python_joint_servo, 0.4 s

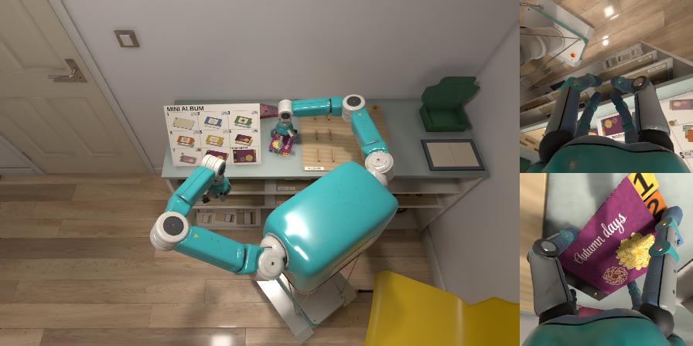R joints 78 48 -77 83 87 -81 17, 528 -219 16, -1 -1 -100, 82 57 -1, 101, tips 0 -57 123, 87 0 116, 0 57 123, -86 0 116. L joints -64 146 78 115 -66 74 137, 376 233 162, -1 0 -100, 25 97 0, 22, tips 0 18 123, 18 0 123, 0 -18 123, -18 0 123. Torso joints 375. Base. Camera -200 444 1327, 42 -29 -86, -59 -81 -1
right.servo_j([1.361, 0.829, -1.344, 1.455, 1.520, -1.412, 0.296])
right.gripper.move(0.101)
right.move_thumb(0.000, -0.057, 0.123)
right.move_index(0.087, 0.000, 0.116)
right.move_middle(0.000, 0.057, 0.123)
right.move_ring(-0.086, 0.000, 0.116)
left.servo_j([-1.119, 2.554, 1.353, 1.998, -1.151, 1.297, 2.388])
left.gripper.move(0.022)
left.move_thumb(0.000, 0.018, 0.123)
left.move_index(0.018, 0.000, 0.123)
left.move_middle(0.000, -0.018, 0.123)
left.move_ring(-0.018, 0.000, 0.123)
torso.move(0.375)
base.move(0.000, 0.000, 0.000)

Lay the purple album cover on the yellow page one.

right.servo_j([1.358, 0.826, -1.345, 1.451, 1.517, -1.409, 0.294])
right.gripper.move(0.099)
right.move_index(0.088, 0.000, 0.115)
right.move_ring(-0.087, 0.000, 0.115)
left.move_middle(0.000, -0.017, 0.123)
